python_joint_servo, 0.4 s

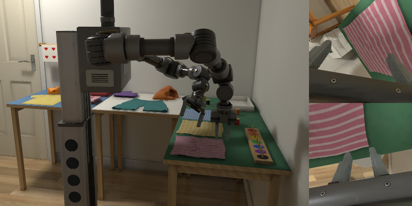R joints 96 6 -128 78 -55 13 -98, 576 -116 861, 0 0 -100, 99 -15 0, 35. L joints 58 32 -68 92 -72 13 85, 452 88 876, -29 -65 -71, 75 31 -58, 110. Torso joints 765. Base. Camera 315 -1356 1332, -3 97 -25, 100 4 1
right.servo_j([1.671, 0.104, -2.230, 1.355, -0.954, 0.229, -1.704])
right.gripper.move(0.035)
left.servo_j([1.019, 0.563, -1.192, 1.614, -1.254, 0.226, 1.487])
left.gripper.move(0.110)
torso.move(0.765)
base.move(0.000, 0.000, 0.000)

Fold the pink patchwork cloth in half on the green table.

right.servo_j([1.672, 0.104, -2.229, 1.356, -0.955, 0.230, -1.703])
left.servo_j([1.306, 0.357, -1.561, 1.470, -1.213, 0.236, 1.314])
